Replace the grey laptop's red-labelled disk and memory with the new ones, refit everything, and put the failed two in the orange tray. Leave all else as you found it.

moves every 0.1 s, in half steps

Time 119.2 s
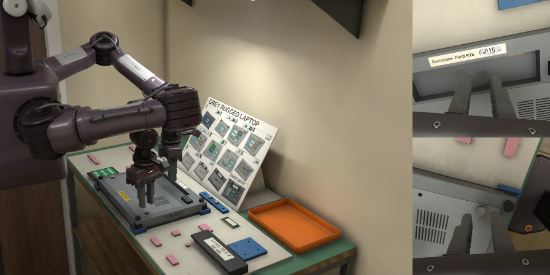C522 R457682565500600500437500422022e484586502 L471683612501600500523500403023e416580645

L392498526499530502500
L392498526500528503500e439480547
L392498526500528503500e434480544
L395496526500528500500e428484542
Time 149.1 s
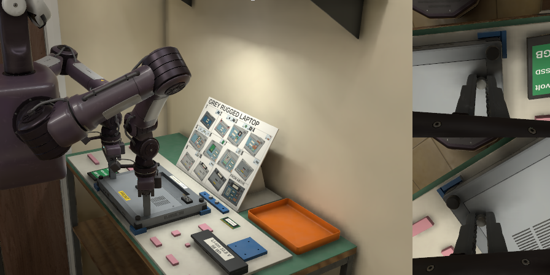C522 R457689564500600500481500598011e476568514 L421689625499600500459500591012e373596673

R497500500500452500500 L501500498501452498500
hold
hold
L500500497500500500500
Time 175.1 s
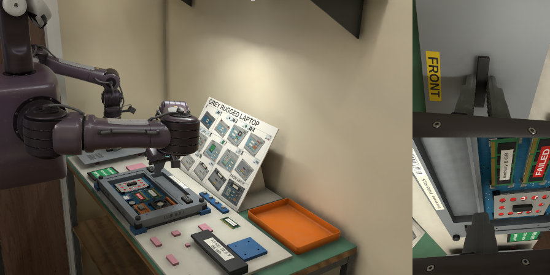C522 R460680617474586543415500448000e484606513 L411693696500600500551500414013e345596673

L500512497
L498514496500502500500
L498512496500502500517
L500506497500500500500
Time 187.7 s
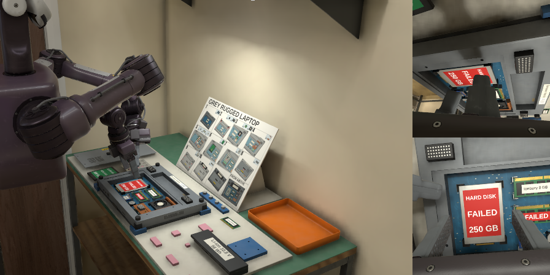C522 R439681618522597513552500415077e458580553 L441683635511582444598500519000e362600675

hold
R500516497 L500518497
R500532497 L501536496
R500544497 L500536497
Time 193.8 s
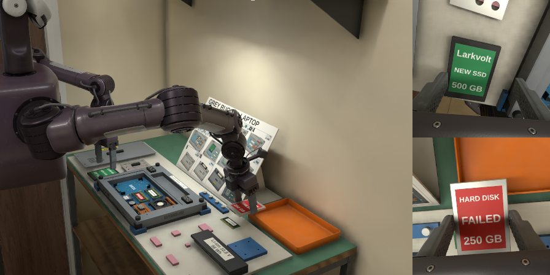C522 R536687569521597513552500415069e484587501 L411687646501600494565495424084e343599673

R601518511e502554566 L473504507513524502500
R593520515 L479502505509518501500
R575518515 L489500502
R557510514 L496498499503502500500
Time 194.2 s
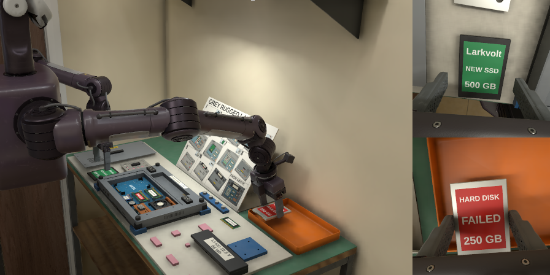C522 R555691573521597513552500415069e483598517 L408688648500600500556500417084e341600672

R530504507e483542557
Re491524526
hold
R496496495
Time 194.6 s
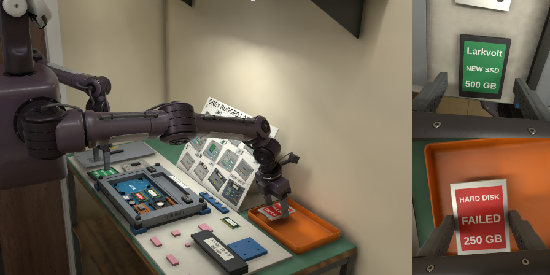C522 R557692573522597513552500415069e482602523 L408688648500600500556500417084e341600672

hold
hold
R495498496
R492496494
hold
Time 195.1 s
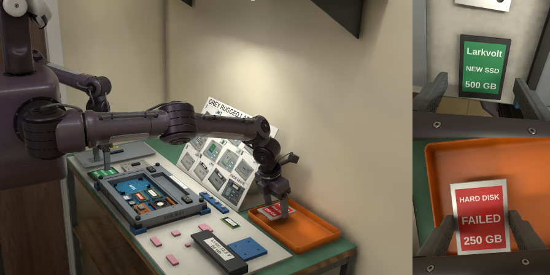C522 R557692573522597513552500414069e482602522 L408688648500600500556500417084e341600672

hold
hold
hold
R497516498 L501520498
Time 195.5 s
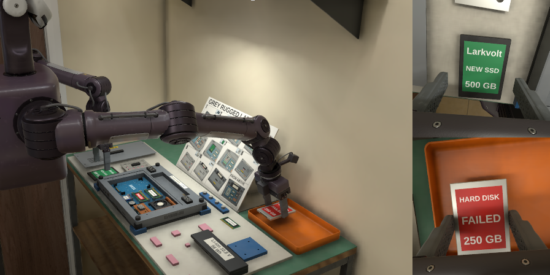C522 R557691573522597513552500414069e482601521 L408688648500600500556500417084e341600672

R497532498 L504538498500502500500
R495534496 L504540498e526500504
R496526495 L501532498e520496502
R496518495 L500516497
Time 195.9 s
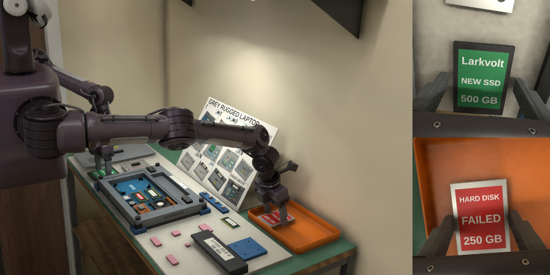C522 R557699573522597513552500414069e481606524 L408697648500600500556500417084e345600673

R495512496
hold
L498498499
R496500495500500500510 L498498499500500500460
R496500495500500500508 L498498499500500500460
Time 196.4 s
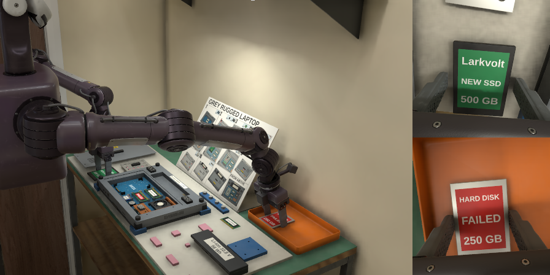C522 R557700573522597513552500415069e481608524 L408697648500600500556500417084e345600673

L500498497500500500460
hold
L500500497500500500460
L498500499500500500490
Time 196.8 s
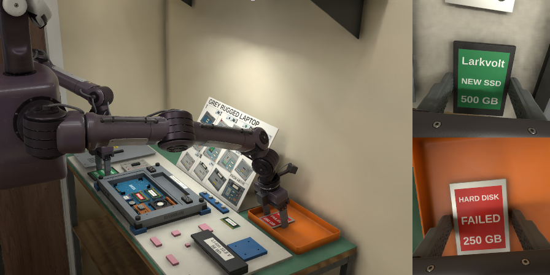C522 R557700573522597513552500415077e481608524 L408697648500600500555500417069e345600673

L498500499500500500490
L498500499500500500490
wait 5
R495472496 L500478497
R495448496 L500456497
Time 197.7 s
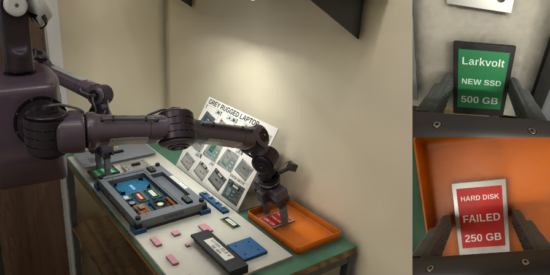C522 R557697573522597513552500415077e481606524 L409694648500600499556499417069e344600673

R487438493500496500500 L502446494
R473446490499488502500 L505448489
R457462488500480503500 L519464477
R443482486499474504500 L534482463502502501500
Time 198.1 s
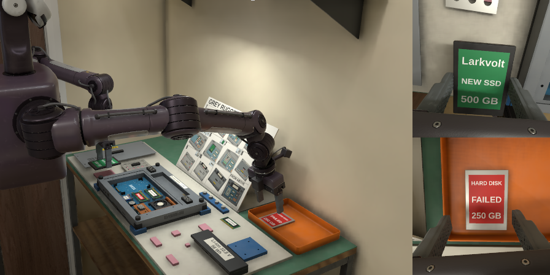C522 R550687572519597515561500421077e484596514 L411685644500600500555500417069e345598673

R435492485499468504500 L550496447
R430492484499466504500 L562502438500504500500e607476506
R427490485501464506500 L566502432
R425490488501464506500 L568502430500504497500
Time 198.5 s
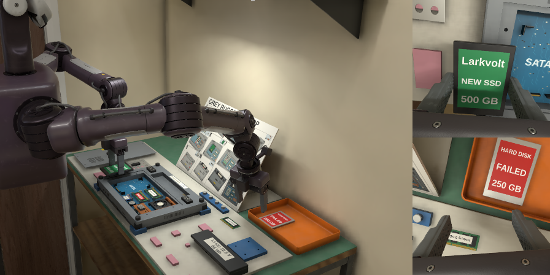C522 R535685569512597519580502439077e485590500 L425685631500600500553500415069e367593674

R423490491502464504500 L563504430e613478473
R422490495503464502460 L561502436500502500500e604474469
R420492501503464502500 L549500449500502500500e581488470
R417494509503466502500 L535500461
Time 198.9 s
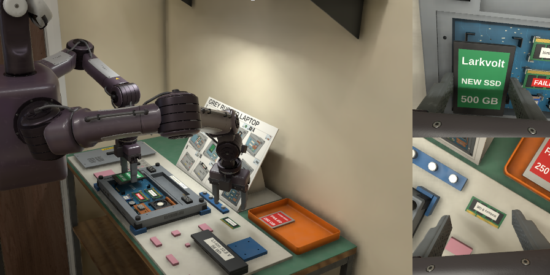C522 R520684569505597523592504460077e484586491 L436686619499600500552500415069e389590668

R413494518503466502500 L517500480
R412496526503464502500
R411496532506464502500 L497498500
R408498535506466502500
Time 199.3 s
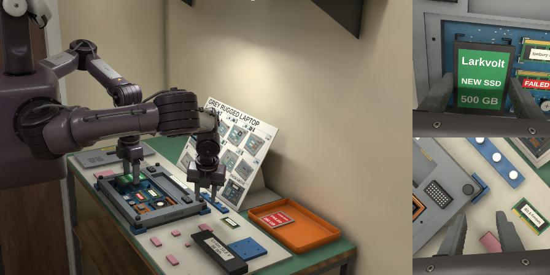C522 R499683575497596527599506489037e483585489 L439686617500600500552500414069e392590667

R407498534507466500500 L498498499500502500500
R407498536509464501500
R407498537509464501500
R407498537510466500500e502498528
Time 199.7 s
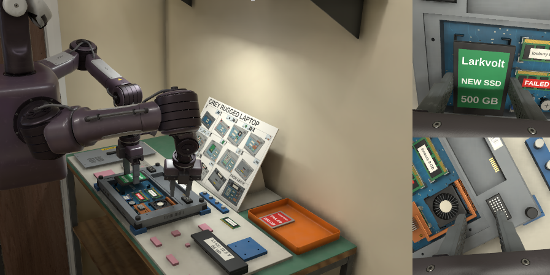C522 R479683583489594531598506517037e484585492 L439686617500600500551500414069e392590667

R407498537510466500500
R408498535511466498500
R408498535511468498500
R412496533511468498500
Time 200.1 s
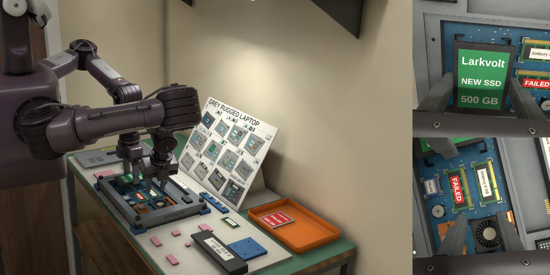C522 R461683590483592534592503538037e484585499 L439686617500600500551500414069e392590667

R428496527508474499500
R449498520508482499500
R471500509506490499500
hold
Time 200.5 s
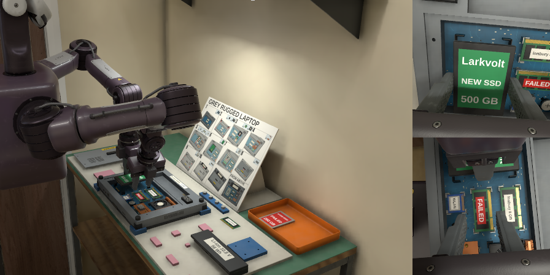C522 R449682595478591536586500552037e484586505 L439686617500600500551500414069e392590667

R498498499
hold
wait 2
R501498498
R503498500
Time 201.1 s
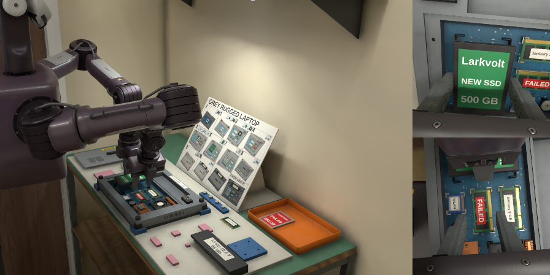C522 R450682595478591536586500552037e484586505 L439686617500600500551500414069e392590667

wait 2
R498500499
hold
R498512499 L500508500
R498534499 L499522502
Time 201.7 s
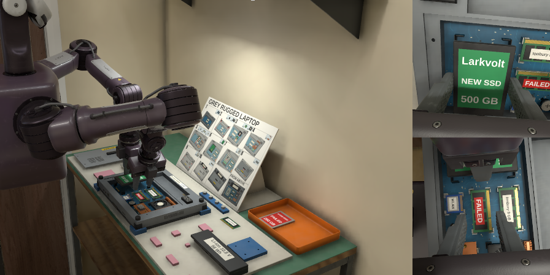C522 R450683595478591536586500552037e484587505 L439687617500600500551500414069e392590667

R500546497 L497530500
R500542497 L497528500
R498526499e500512510 L498522499501500498500
R498512496 L497520498
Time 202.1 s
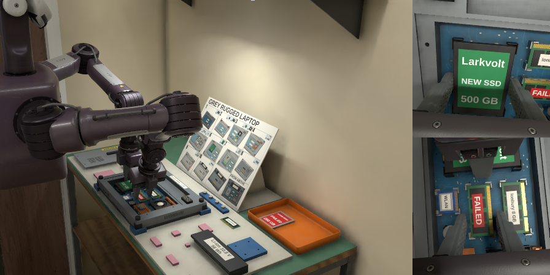C522 R450692595478591536586500552037e484592507 L439693617500600500551500414069e393593667

L498522499
R498498499 L498526499
R500500500500500500463 L498528499
L498528499
